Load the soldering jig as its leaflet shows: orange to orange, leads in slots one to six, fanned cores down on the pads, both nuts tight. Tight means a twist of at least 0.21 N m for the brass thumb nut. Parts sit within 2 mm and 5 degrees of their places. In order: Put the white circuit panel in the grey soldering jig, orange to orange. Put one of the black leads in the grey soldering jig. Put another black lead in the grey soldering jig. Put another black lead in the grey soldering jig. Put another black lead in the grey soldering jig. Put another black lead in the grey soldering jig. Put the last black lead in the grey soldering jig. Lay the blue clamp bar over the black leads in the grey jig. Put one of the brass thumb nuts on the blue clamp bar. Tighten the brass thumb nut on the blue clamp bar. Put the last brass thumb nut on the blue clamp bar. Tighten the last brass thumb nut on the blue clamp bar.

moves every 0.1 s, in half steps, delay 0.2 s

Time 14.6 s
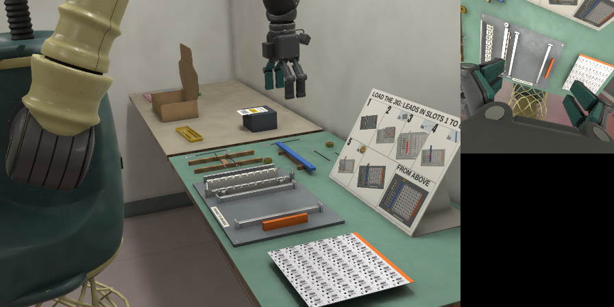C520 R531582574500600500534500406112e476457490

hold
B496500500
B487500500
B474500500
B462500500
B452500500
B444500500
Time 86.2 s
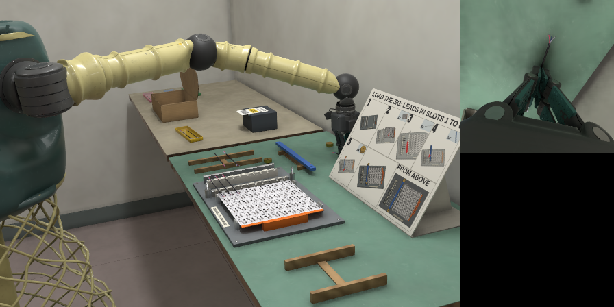C520 R588660668501600499593500537002e472567673

R447414484499448502500
R423440478499432502500
R410472472499424502500
R405488469499418502500e435430534
R403490469497416501500e440428526
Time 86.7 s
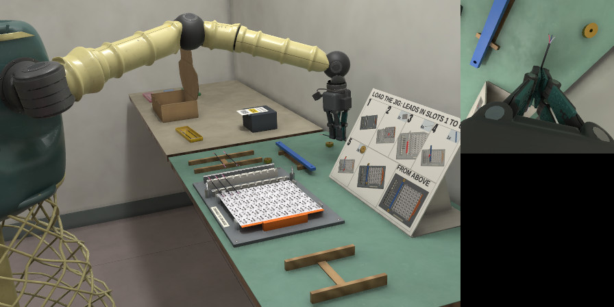C520 R578640665501600500574499567002e463550680

R402490466497416501500
R400492462498416503500
R403494460498416503500
R407498453499414502500
R407500445499414502500
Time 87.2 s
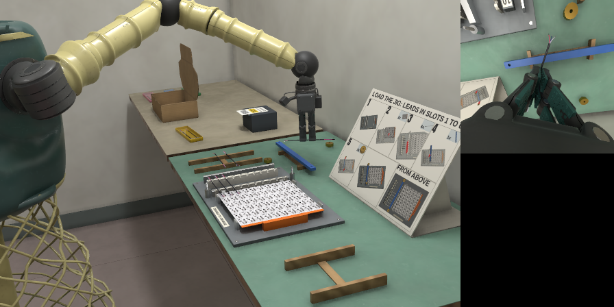C520 R552638656502600500507500600002e446530687

R407500441497414501500
R412502437496414503500
R414504433498416503500
R417508428499416502500
R417508424499416502500e510422437
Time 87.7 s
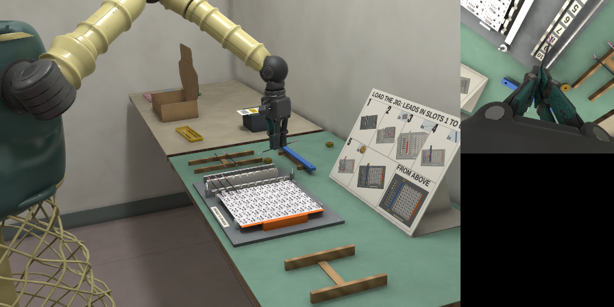C520 R528638641502600500433501574002e437512683

R417508424499416502500e517422425
R418510422497416501500e520424415
R425516428497424501500
R437524441499434502500
R459532463499452502500
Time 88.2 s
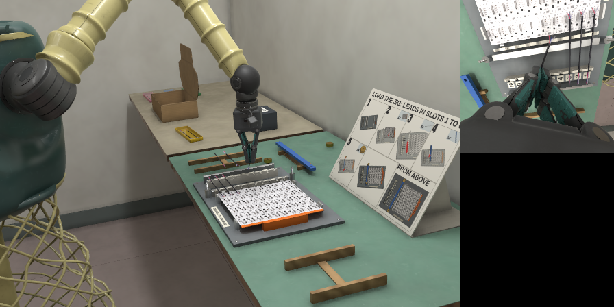C520 R505640621501600501400501505002e440491665

R484538484499474502500
R497530498497490501500
hold
hold
hold
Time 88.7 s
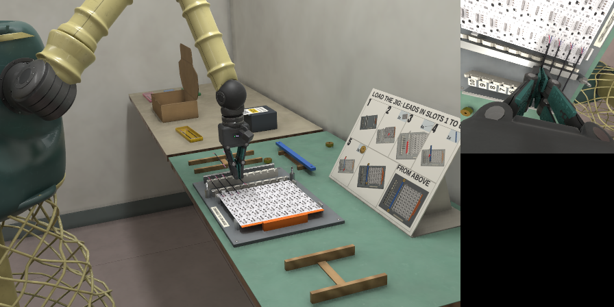C520 R496648613500600500405500469002e450486649

hold
hold
hold
hold
R501512498
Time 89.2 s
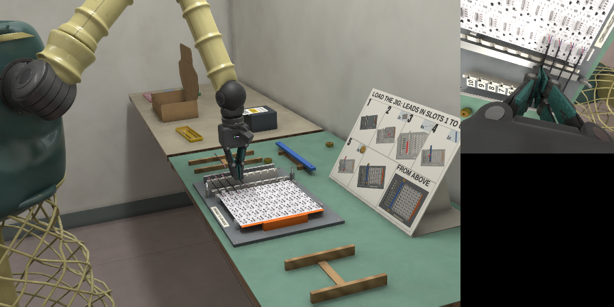C520 R496649613500600500405500469002e450486649

R502522497502500501500
R502524497
R501516498
R497508501
R499502502500502500514
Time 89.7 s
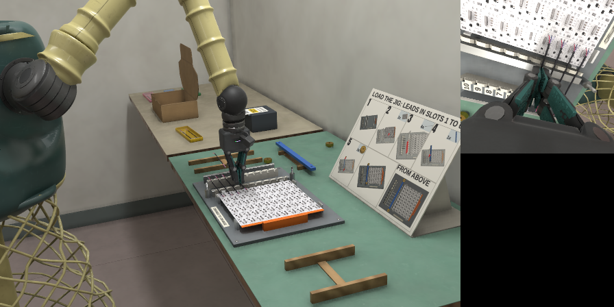C520 R496652612499600500405499468002e454487647

R500502500500500500504
R500500500
hold
hold
hold
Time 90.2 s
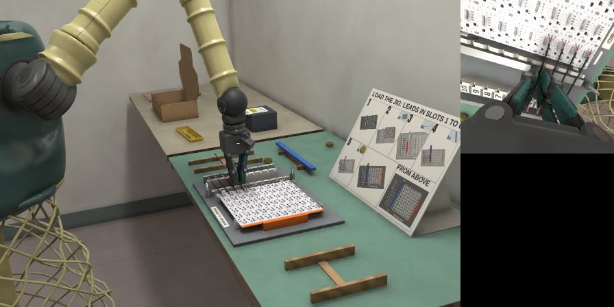C520 R496653612500600500405500469010e455488646

hold
R497494501
R497488501
R500478500
R502468501500504500500
R498456508500518500500
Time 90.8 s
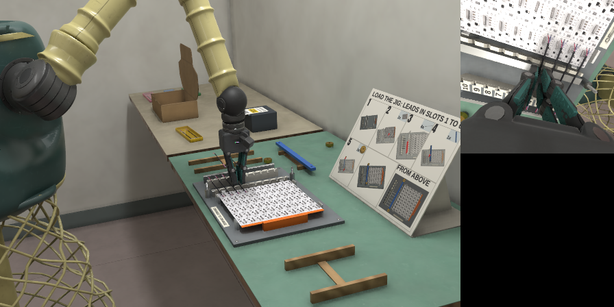C520 R496652613499600500405500468010e454487647

R494450519500536500506
R489460540500562500500
R483476559500584500511
R482488568500592500500
R482490568500592500504
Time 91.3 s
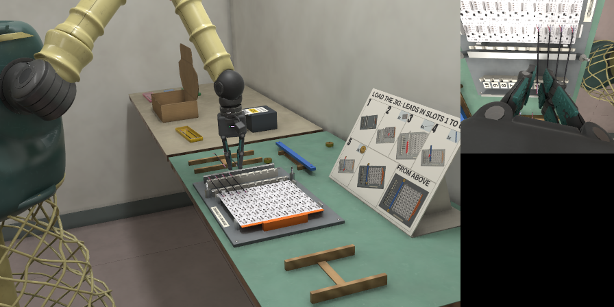C520 R495641619500600501400500504019e440486659

R482492565502590501500
R482494561502584501500
R487496557500580500503e451514534
R488498555500578500500e472482496
R486498554502576501500e488460473
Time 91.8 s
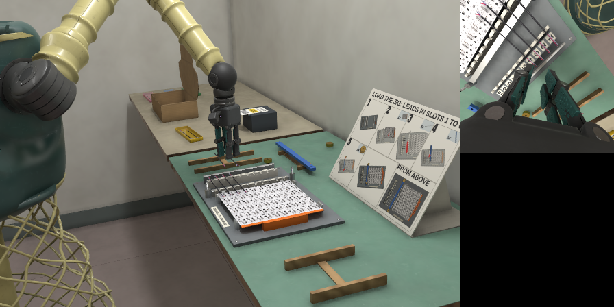C520 R490639636500600500435500576028e419497682

R487498543502562501500e503456463
R494498522500534500500e521452450
Re537450438
Re539454435
Re538460436
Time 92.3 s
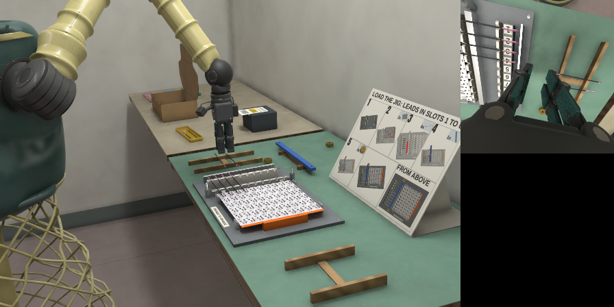C520 R488639646500600500481500598028e419486673

Re536464440
Re535468442
Re533474445
Re532478447
Re530480450
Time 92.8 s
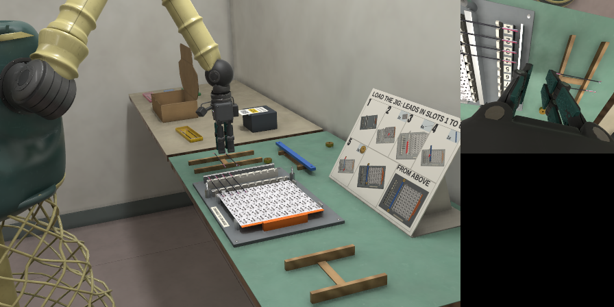C520 R488639646500600500480500598028e427478660

Re527484451
Re525486455
Re523488458
Re525490459
R497500510500512500504e512494479
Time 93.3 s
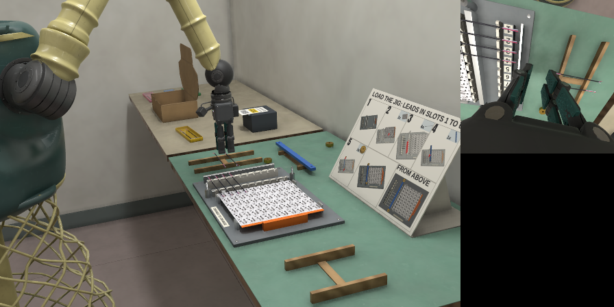C520 R488639646500600500480500598028e434473647

R488500537500552500500e476508539
R483502564500584500500e441524589
R480504572500590500497
R481506563502586501500e438532587
R484508562502588501500e435536583
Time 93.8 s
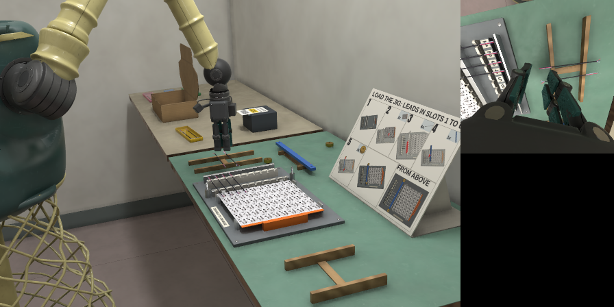C520 R485639657500600500531500595031e427476657

R483510566502596501500e425548593
R481516567500594500500e446540568
R483522559500582500500e489520524
R490532534502558501500e525508496
R499540513502530501500e541510493
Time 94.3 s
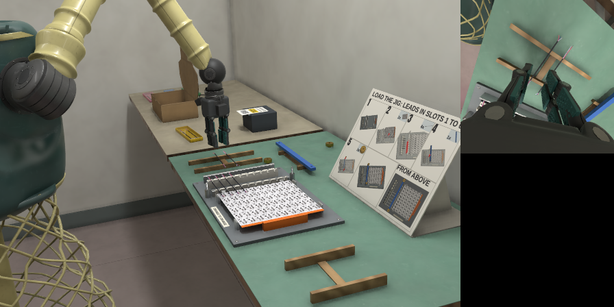C520 R481642673500600500588500548029e413485674

R499530506500512500500e531510497
R498512503e513504498
Re504498497
hold
hold
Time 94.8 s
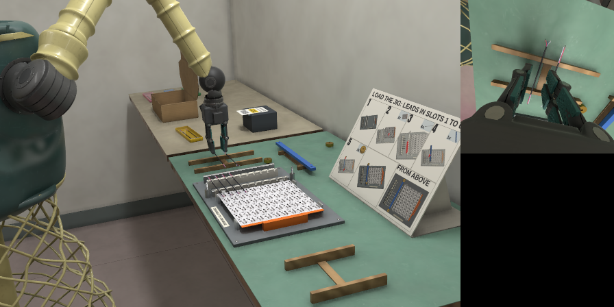C520 R480649676500600500596500528029e419488675

hold
hold
hold
hold
hold
R500514496500502500488
